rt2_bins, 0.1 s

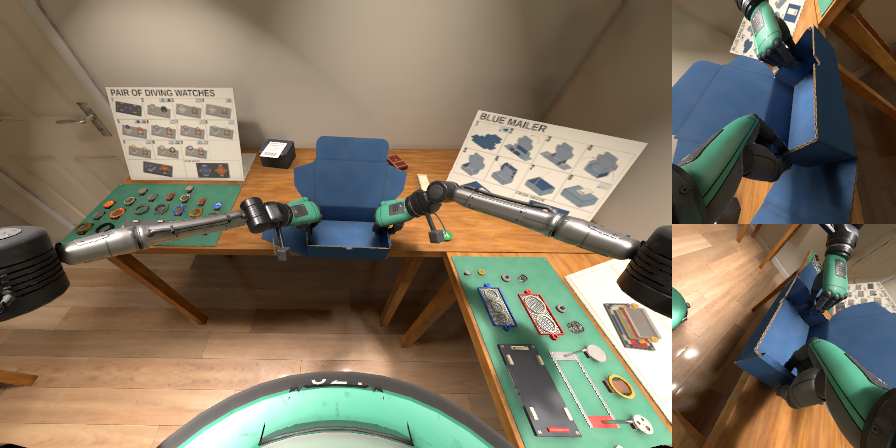R 508 -145 923, 23 -5 -97, 9 100 -3, 0, tips 15 38 124, 16 58 123, 6 47 61, -10 43 56, -22 42 51. L 533 78 929, 42 0 -91, -41 89 -19, 0, tips 14 -41 124, 17 -52 124, 6 -45 63, -10 -43 56, -22 -42 51. Base. Head 0 48. Camera 80 2 1449, 66 0 -75, 0 -100 0

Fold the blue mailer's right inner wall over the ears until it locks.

0 128 128 128 129 128 128 255 128 128 128 128 128 128 128 128 128 128 128 128 128 128 128 128 128 128 128 128 128 255 128 128 128 128 128 128 128 128 128 128 128 128 128 128 128 128 128 128 128 128
